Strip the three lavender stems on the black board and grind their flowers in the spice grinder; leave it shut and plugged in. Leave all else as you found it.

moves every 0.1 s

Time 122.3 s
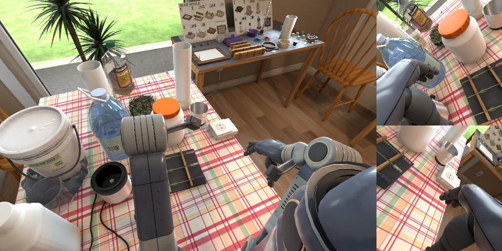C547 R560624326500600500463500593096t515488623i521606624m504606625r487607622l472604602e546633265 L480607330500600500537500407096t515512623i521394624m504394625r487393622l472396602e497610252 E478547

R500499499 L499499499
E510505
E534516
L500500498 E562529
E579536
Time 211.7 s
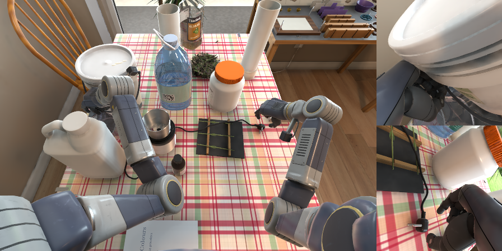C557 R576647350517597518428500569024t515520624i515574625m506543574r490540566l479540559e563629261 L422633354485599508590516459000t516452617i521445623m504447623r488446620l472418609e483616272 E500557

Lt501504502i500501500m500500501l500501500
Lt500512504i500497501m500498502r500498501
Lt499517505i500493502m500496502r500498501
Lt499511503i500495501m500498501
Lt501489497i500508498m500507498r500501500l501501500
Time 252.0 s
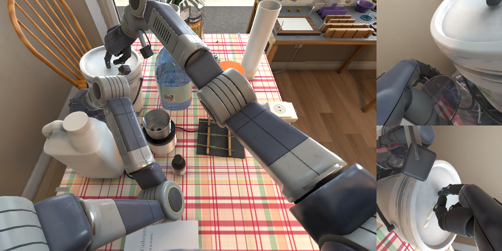C557 R446600382495590543403505478000t533578594i529610622m505540564r490537559l478537555e520569310 L420625345482598508592519465096t514509624i521397625m504396627r487398623l472401605e484617269 E500557

hold
hold
Ri504496501
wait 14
Lt497464501r502508501
hold
Ri503496501
hold
L501495499
L501493498
L501490497
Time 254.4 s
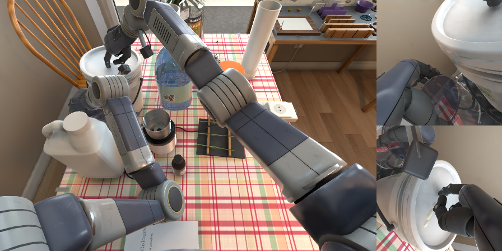C557 R446600382495590543403505478000t533578594i528610621m505540564r490537559l478537555e520569310 L420625344483598508592519465096t514509624i521398625m504396627r488399623l472401605e484617269 E500557

Ri504496501 L501489496
L500490496
L501492497
Ri504495502 L501494498
L501495499
Ri505495502
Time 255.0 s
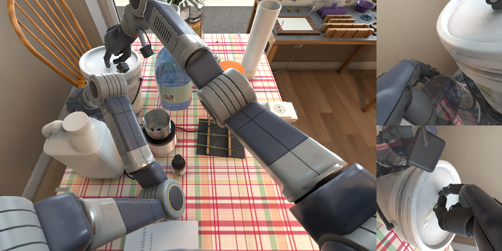C557 R446600382494590543403504478000t533578594i528610621m505540564r490537559l478537555e520569310 L420622343483598508592519465096t514509624i521398625m504396627r488399623l472401605e485617269 E500557

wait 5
Ri505495501
Lt498464502i498511503r501509501
R503511497 L501495499499503499500
R503512495 L502495500498506499500e503498503
R503513495i506496501 L502495501498507499500e503499503
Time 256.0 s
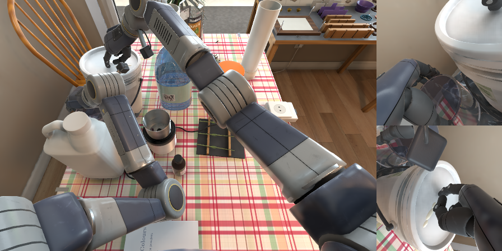C557 R446600381494590543403504478000t533578594i528609621m505540564r490537559l478537555e520570310 L420622344483598508590518460096t516508624i521397625m504396627r487399623l472401605e485617270 E500557

Ri506496501 L503495502499508499500e501499502
L504495502499509499500e501499501
L504495502498509499500t493464501r503509501e502499503
L504496502498509498500e501499504
L505496503498510498500e501499504
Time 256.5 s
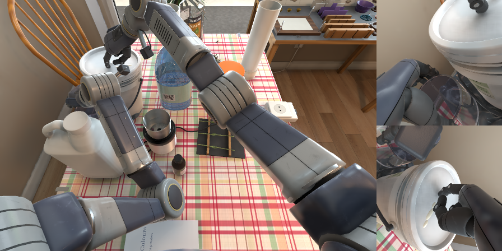C557 R446600381494590543403504478000t533578594i528609621m505540564r490537559l478537555e520571310 L420621345484598508584518449096t518507624i520397625m502396627r487399623l472401605e484617270 E500557

Ri506496502 L505496503498511498500t490465501m503520500r503510502e501498504
L504496502498510497500e501498505
L504496502498509497500e500498506
Ri505496501 L504496502498510497500e501498506
Ri503496501 L501497501e501500504
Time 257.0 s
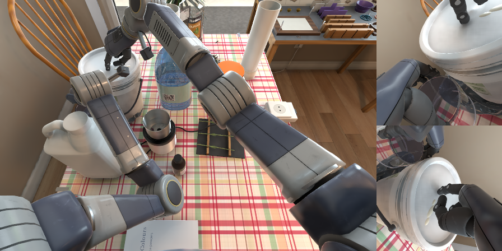C557 R446601381494590543403504477000t533578594i532612621m505540564r490537559l478537555e520571310 L421621346488599507575513435096t509508623i521399626m504396627r488397623l472401605e484616272 E500557

Ri502495502 Lt501464502e501500502
L501499500500501500500
Ri501493503 Lt503464502r501511502
Ri500492503
Lt504464502
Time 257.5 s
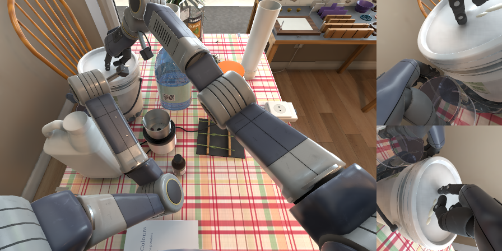C557 R446601381495590543403505478000t533578594i532613620m505540564r490537559l478537555e520570310 L422621346489599506574512434096t510509623i521399626m504396627r488398623l472401605e484616273 E500557

Ri499492502
Ri499492502 Lt504464502r501510502
Ri499491502
Ri500489503
hold
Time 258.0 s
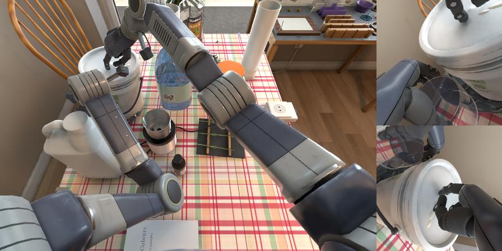C557 R446601381495590543403505477000t533578594i528611620m505540564r490537559l478537555e520570310 L422620346489599506574512434096t514509624i521399626m504397627r488399623l472401605e484616273 E500557

Ri501490503
Ri501491503
hold
hold
Ri502491503
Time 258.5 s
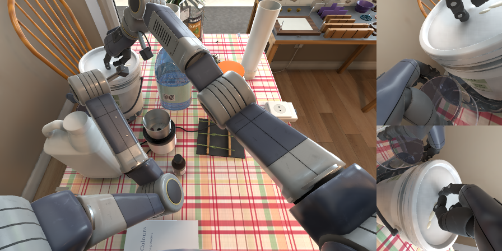C557 R446601381495590543403505477000t533578594i528609621m505540564r490537559l478537555e520570310 L422621346489599506574512434096t514509624i521399626m504397627r488399623l472401605e484616273 E500557

hold
Ri502491503 Lt502463502m500519500r501508501
Ri502491503
hold
Ri503492503
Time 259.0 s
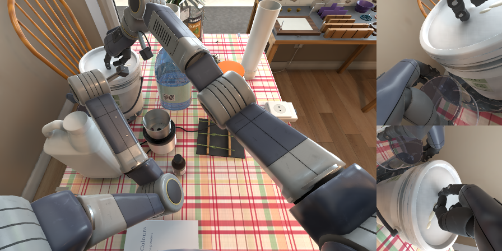C557 R446601381495590543403505477000t533578594i528608622m505540564r490537559l478537555e520570310 L422621346489599506574512434096t515509624i521399626m503397627r487399623l472401605e484616273 E500557

hold
Ri503493502
hold
Ri503493502
hold
Ri503494502 Lt499463502m501518500
hold
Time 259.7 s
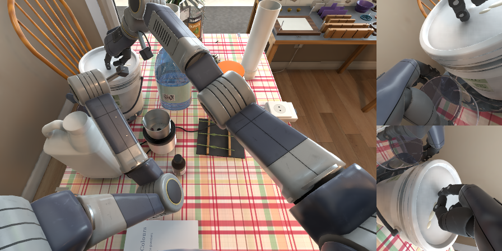C557 R446601381495590543403505478000t533578594i529609622m505540564r490537559l478537555e520570310 L422621346489599506574512434096t515509624i521399626m503397627r487399623l472401605e484616273 E500557

hold
Ri503493502
Ri502493502 L500499499
hold
Ri501493502
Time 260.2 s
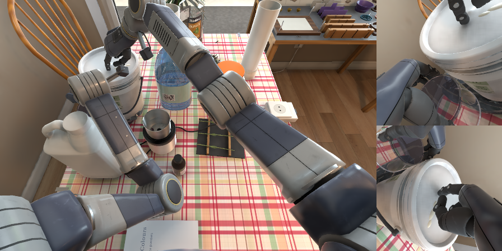C557 R446601381495590543403505477000t533578594i530610621m505540564r490537559l478537555e520570310 L422620346489599507574513434096t516508624i521398625m504397627r487399623l472401605e484616272 E500557

Lt497464501
Ri500492502
hold
hold
hold
Ri500493502 Lt496464501m501519500r502508501
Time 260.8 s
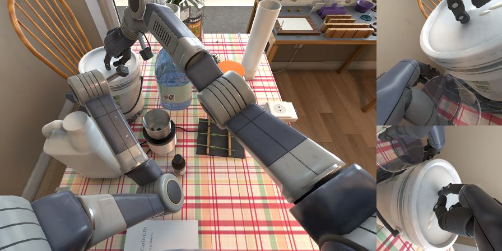C557 R446601381495590543403505477000t533578594i529610621m505540564r490537559l478537555e520570310 L422620346489599507574513434096t516508624i521398625m504397627r487399623l472401605e484616272 E500557

hold
hold
R503505500i501492503
R503503501
R502503504499500496500
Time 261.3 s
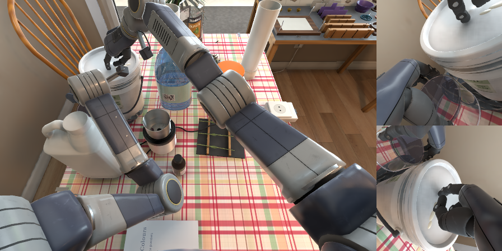C557 R446601381495590543403506477000t533578594i529609622m505540564r490537559l478537555e519570310 L422620346489599507574513434096t515508624i521398626m504397627r487399623l472401605e484616272 E500557

R502504505498500497500i500493502
R503504503499501497500
R503504502500501497500i499494502
hold
hold
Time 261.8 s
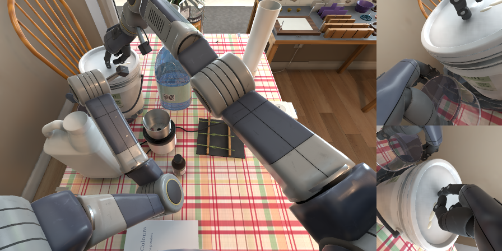C557 R446601383496592540403506477000t533578594i529608622m505540564r490537559l478537555e516560310 L422620346489599507574513434096t515508624i521398625m504397627r487399623l472401605e484616272 E500557

Ri500495502
hold
Ri500495502 Lt496463501
hold
Ri499495501
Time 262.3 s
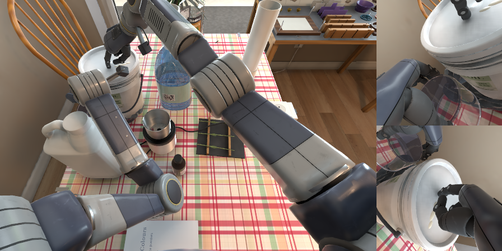C557 R446601383497592540403506477000t533578594i529609622m505540564r490537559l478537555e516560309 L422620346489599507574513434096t514508624i521398625m504397627r487399623l472401605e484616272 E500557

Ri499496501
hold
hold
hold
hold
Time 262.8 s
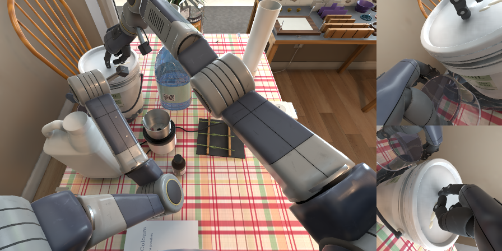C557 R446601383497592540403507477000t533578594i528609621m505540564r490537559l478537555e516560309 L422620346489599507574513434096t514508624i521398625m504397627r487399623l472401605e484616272 E500557

hold
hold
hold
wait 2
Ri501496501
Lt498463501
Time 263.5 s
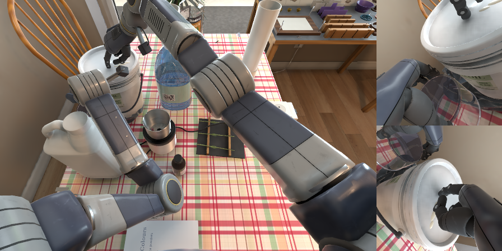C557 R446601383497592540403507477000t533578594i528610621m505540564r490537559l478537555e516560309 L422620346489599507574513434096t514508624i521398626m504397627r487399623l472401605e484616272 E500557

hold
hold
hold
hold
hold
Ri500496502
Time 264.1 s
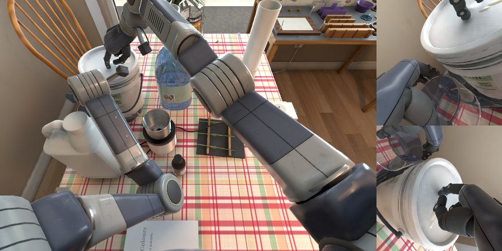C557 R446601383497591540403507477000t533578594i529610621m505540564r490537559l478537555e516560309 L422620346489599507574513434096t514508624i521398625m504397627r487398623l472401605e484616272 E500557

hold
hold
Ri499495502
hold
Lt499463502
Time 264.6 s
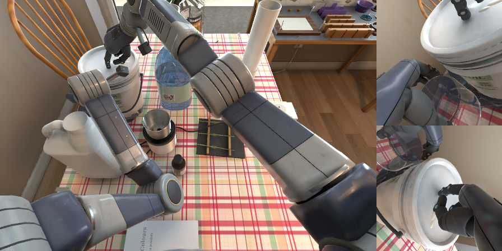C557 R446601383497592540403507477000t533578594i528610622m505540564r490537559l478537555e516560309 L422620346489599507574513434096t514508624i521398625m504397627r487398623l472401605e484616272 E500557

hold
hold
hold
hold
Ri501495501
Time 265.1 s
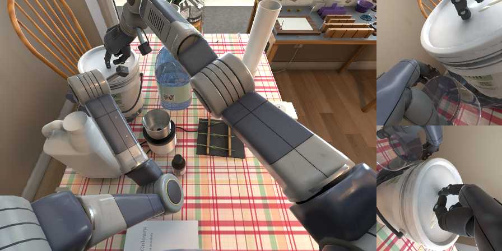C557 R446601383497591540403507477000t533578594i528610622m505540564r490537559l478537555e516560309 L422620346489599507574513434096t514508624i521398626m504397627r487398623l472401605e484616272 E500557

hold
hold
hold
hold
hold
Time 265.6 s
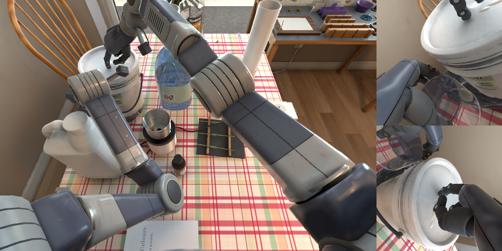C557 R446601383497591540403507477000t533578594i529610621m505540564r490537559l478537555e516560309 L422620346489599507574513434096t514508624i521398626m504397627r487398623l472401605e484616272 E500557

hold
hold
hold
hold
Ri499496502
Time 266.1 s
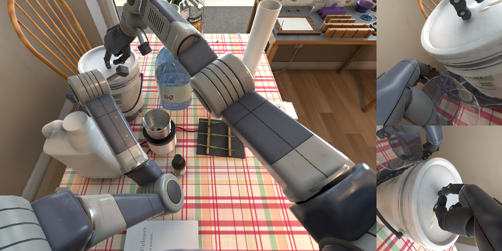C557 R446601383497591540403507477000t533578594i529610621m505540564r490537559l478537555e516560309 L422620346489599507574513434096t514508624i521398626m504397627r487398623l472401605e484616272 E500557

hold
hold
Ri500495502
hold
hold
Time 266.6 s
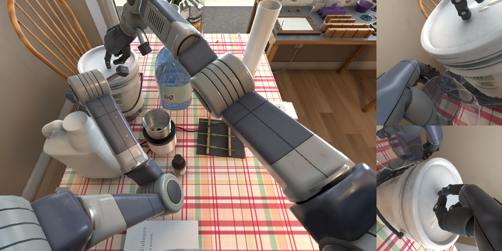C557 R446601383497591540403507477000t533578594i528610622m505540564r490537559l478537555e516560309 L422620346489599507574513434096t514508624i521398626m504397627r487398623l472401605e484616272 E500557

hold
Ri500496501
hold
hold
hold
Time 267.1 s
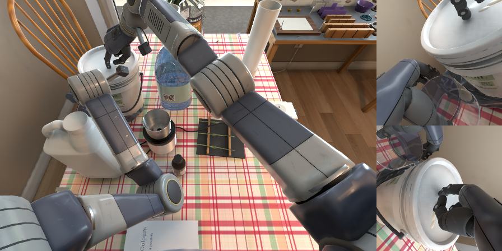C557 R446601383497591540403507477000t533578594i528610621m505540564r490537559l478537555e516560309 L422620346489599507574513434096t514508624i521398626m504397627r487398623l472401605e484616272 E500557

Ri501496501
Lt500463501m500519500
hold
hold
Ri500496502
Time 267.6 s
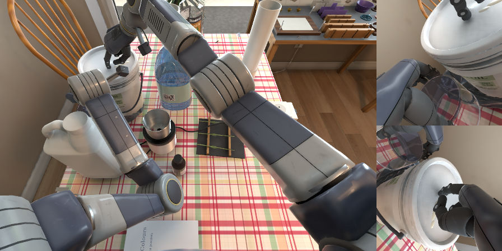C557 R446601383497591540403507477000t533578594i529610621m505540564r490537559l478537555e516560309 L422620346489599507574513434096t515508624i521398625m503397627r487399623l472401605e484616272 E500557

hold
hold
hold
hold
hold
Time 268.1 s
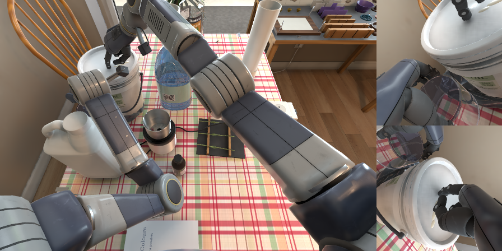C557 R446601383497591540403507477000t533578594i529610622m505540564r490537559l478537555e516560309 L422620346489599507574513434096t515508624i521398625m503397627r487399623l472401605e484616272 E500557

R504506501502500503500 Lt498464501
R505509502504500507500i500496501
R505509503504500507500
R504508504503501506500
R503507504503501504500i499494502
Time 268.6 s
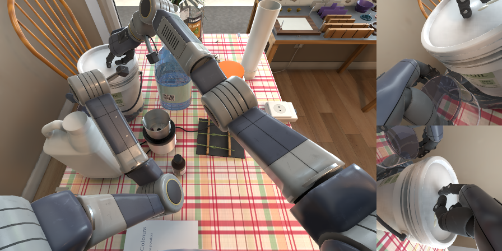C557 R446603385485588545403495477000t533578594i529612621m505540564r490537559l478537555e521574310 L422620346489599507574513434096t515508624i521398625m503397627r487399623l472401605e483616272 E500557

R502506504504501503500 Lt497463501
R502506505504502502500i499493502
R502505505i500493502
R502504505502502499500
R501504504502502498500
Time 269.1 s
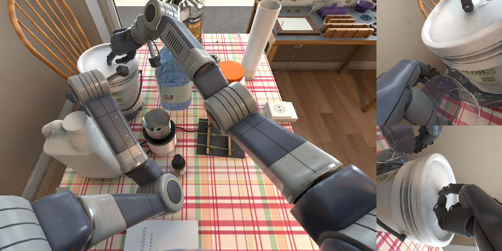C557 R446604387481585549403491479000t533578594i528610621m505540564r490537559l478537555e523577310 L422620346489599507574513434096t515508624i521398625m503396627r487398623l472401605e484616272 E500557

R501503504502502496500i500493503
R501502504502502495500
R502503503501502496500
R502504501
hold
